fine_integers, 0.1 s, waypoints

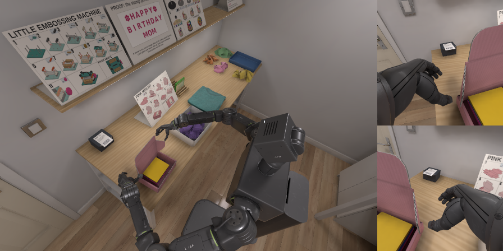R 620 -160 179, 4 55 -83, 100 -7 0, 54, tips 12 6 104, 18 73 105, 3 73 105, -11 73 102, -23 74 92. L 620 164 178, 4 -54 -84, -100 -7 0, 54, tips 12 -6 105, 18 -72 105, 3 -73 105, -11 -73 102, -23 -74 92. Base. Camera 247 429 1169, 20 -60 -77, -89 -45 12
62033,-15964,17852,-19619,-18295,-5892,5400,1241,628,10444,1755,7321,10496,343,7256,10533,-1064,7321,10212,-2283,7363,9213,61982,16413,17806,19678,-18359,5821,5398,1235,-593,10468,1807,-7244,10520,334,-7259,10527,-1055,-7272,10244,-2337,-7449,9192,0,0,0

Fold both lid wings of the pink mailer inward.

62117,-15965,17750,-19684,-18260,-5827,5539,1246,621,10444,1783,7341,10494,348,7226,10535,-1061,7352,10209,-2311,7508,9218,62117,16415,17705,19682,-18356,5816,5486,1240,-586,10468,1809,-7331,10554,339,-7222,10531,-1052,-7290,10244,-2340,-7491,9212,6,-11,-6
